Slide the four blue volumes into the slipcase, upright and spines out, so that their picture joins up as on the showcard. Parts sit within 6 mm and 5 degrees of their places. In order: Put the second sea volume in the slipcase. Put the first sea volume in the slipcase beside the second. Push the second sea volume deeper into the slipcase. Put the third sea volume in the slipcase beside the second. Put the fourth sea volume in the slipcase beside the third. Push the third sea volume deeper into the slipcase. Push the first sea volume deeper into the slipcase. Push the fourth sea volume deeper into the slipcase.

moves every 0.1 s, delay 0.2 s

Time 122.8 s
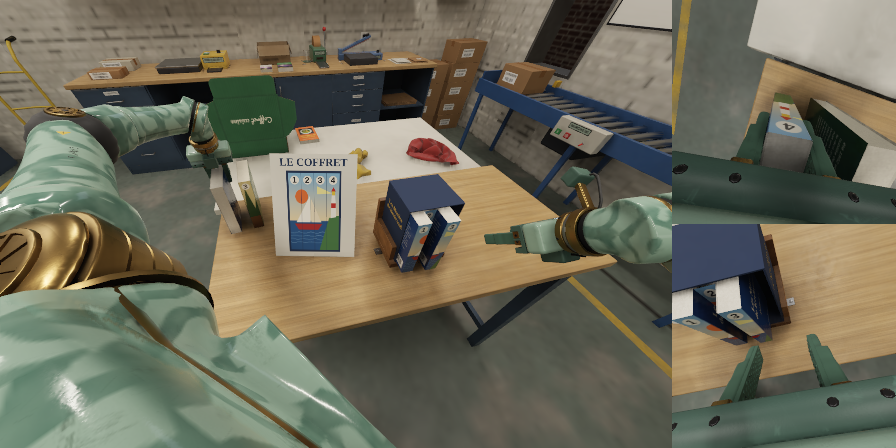C546 R590593329485578561597500523080e617552225 L408613406496599513595500533034e405542329 E541546

R550499493
R550499493499500499500
R550499493
R550498494499500500500
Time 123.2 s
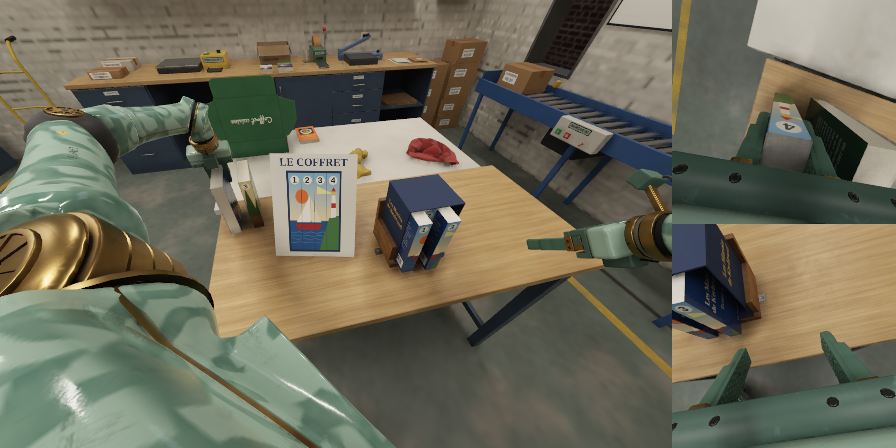C546 R613593326485579560597500524080e620551220 L408613406496599513595500533034e405542329 E541546

R546497494
R527498496499500499500
R509499498
hold
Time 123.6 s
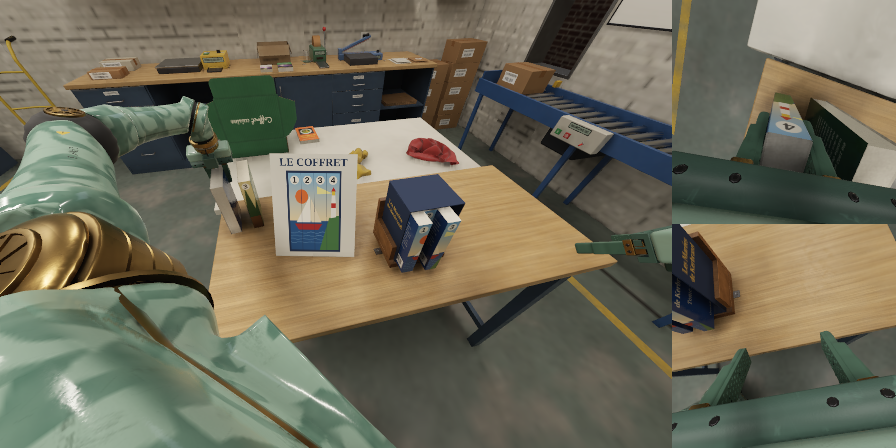C546 R631592324485579559597501524080e619550222 L408613406496599513595500533034e405542329 E541546

hold
hold
hold
R499500501
R500501501
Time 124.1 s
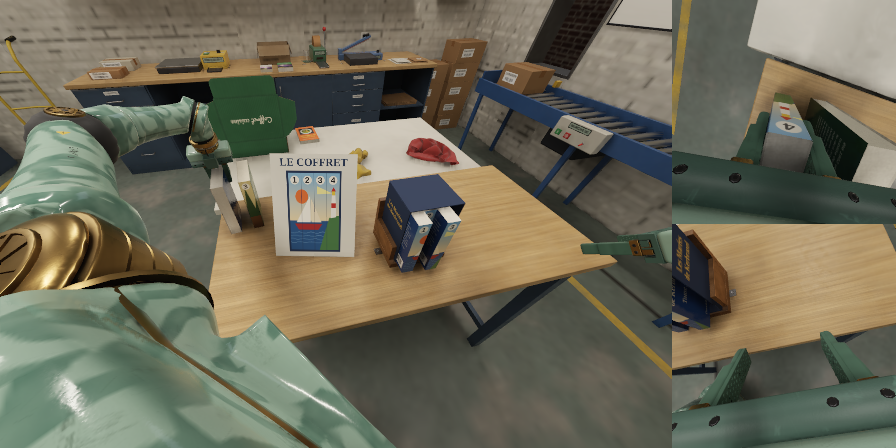C546 R631592324486580559597500524080e619550222 L408613406496599513595500533034e405542329 E541546

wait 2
R499499500
hold
L500496499
L500486498500501499500
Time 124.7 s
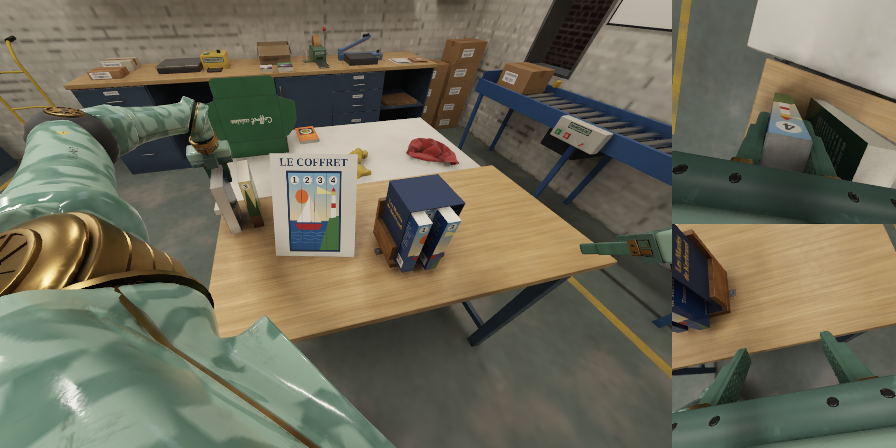C546 R631593324486580559597500524080e619550222 L408613406496599513595500533034e405542329 E541546

L502473488498507499500
L506465472495517498500
L513466461493523498500
L519471457493525499500
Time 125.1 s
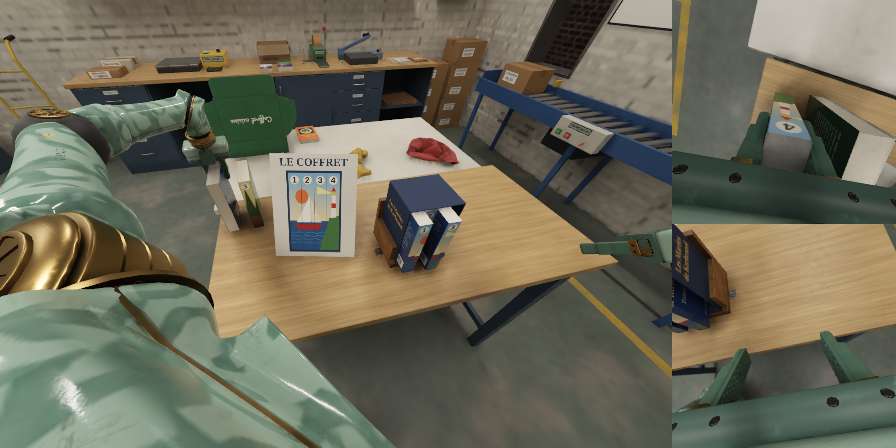C546 R631593324486580559597500524080e619550221 L408608404497599513596500528034e402542325 E541546

L525477456493525499500
L530481456493524499500
L534485457494524500500
L536488459495523501500e495503492
